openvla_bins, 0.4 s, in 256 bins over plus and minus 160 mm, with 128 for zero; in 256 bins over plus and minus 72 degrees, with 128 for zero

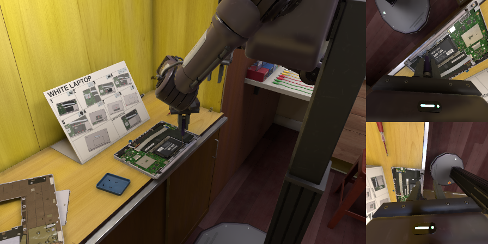R 126 -174 1133, -5 84 54, 92 25 -29, 32. L 1 19 1134, -5 84 53, -98 7 -20, 15. Base. Camera 1501, 5 -84 -54

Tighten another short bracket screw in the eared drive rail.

128 128 128 128 128 128 74 128 130 129 129 125 127 0 128 128 128
